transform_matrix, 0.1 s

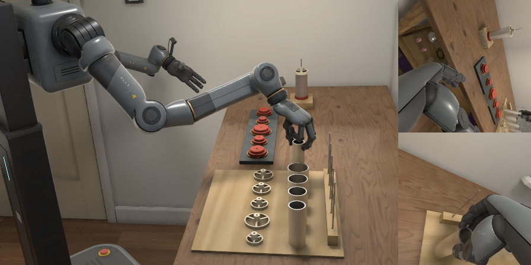R 513 -631 125, 0 0 -100, 27 -96 0, 28, tips 17 24 123, 25 68 125, 6 69 125, -13 40 63. L 632 95 137, -33 -94 3, -68 26 68, 96, tips 17 13 122, 29 -106 123, 6 -107 125, -18 -107 121. Base. Camera -513 -1656 821, 50 76 -41, 81 -58 -8
right matrix: 0.964 0.267 -0.004 0.513 0.267 -0.964 0.000 -0.631 -0.004 -0.001 -1.000 0.125; gripper: 0.028; thumb: 0.017 0.024 0.123; index: 0.025 0.068 0.125; middle: 0.006 0.069 0.125; ring: -0.013 0.040 0.063
left matrix: 0.653 -0.680 -0.335 0.632 -0.209 0.263 -0.942 0.095 0.728 0.685 0.029 0.137; gripper: 0.096; thumb: 0.017 0.013 0.122; index: 0.029 -0.106 0.123; middle: 0.006 -0.107 0.125; ring: -0.018 -0.107 0.121
base: 0.000 0.000 0.000

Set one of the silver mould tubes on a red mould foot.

right matrix: 0.951 0.310 -0.003 0.524 0.310 -0.951 -0.001 -0.611 -0.003 -0.001 -1.000 0.142; gripper: 0.013; thumb: 0.018 0.032 0.122; index: 0.025 0.064 0.124; middle: 0.006 0.064 0.124; ring: -0.013 0.040 0.061
left matrix: 0.653 -0.680 -0.334 0.632 -0.209 0.263 -0.942 0.095 0.728 0.685 0.029 0.137
